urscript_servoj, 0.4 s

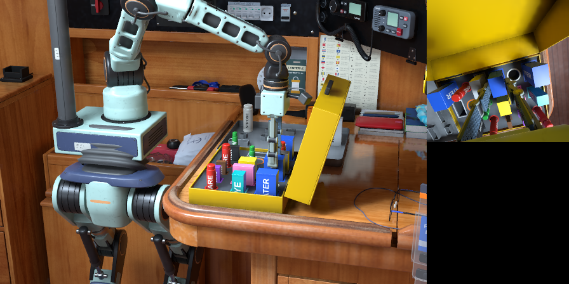R joints -30 -46 -118 100 -45 64 16, -118 -477 104, 0 0 -100, -100 -1 0, 40. Torso joints 284. Base. Camera -1704 -760 720, 91 26 -34, 27 -96 -1
servoj([-0.5170, -0.7991, -2.0512, 1.7408, -0.7913, 1.1109, 0.2859])
rq_move(181)
set_torso([0.284])
set_base([0.000, 0.000, 0.0000])

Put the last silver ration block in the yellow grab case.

servoj([-0.5035, -0.7112, -1.9645, 1.6932, -0.6996, 1.2217, 0.2701])
rq_move(189)
